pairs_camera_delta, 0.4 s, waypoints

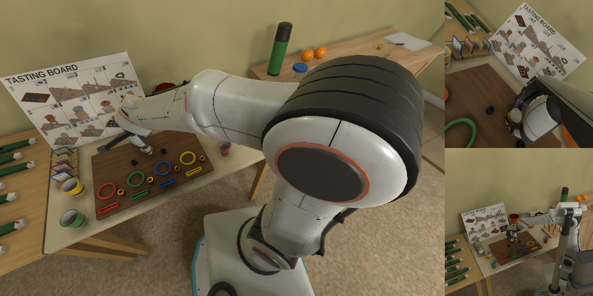R -306 -7 687, 1 56 83, -66 -62 42, 30, tips 21 36 177, 34 89 178, 9 86 178, -14 61 80, -31 59 72. Base. Camera 614, 0 -58 -82

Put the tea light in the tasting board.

position x=+2 y=+2 z=+3 rotation rx=+0.0 ry=-1.1 rz=+0.1 grip=-15 thumb thumb_x=+1 thumb_y=+10 thumb_z=-2 index index_x=-1 index_y=-6 index_z=-2 middle middle_x=+0 middle_y=-5 middle_z=-2 ring ring_x=-1 ring_y=+0 ring_z=+0 little little_x=+1 little_y=+0 little_z=+0 | base forward=+0 left=+0 turn_left=+0.0
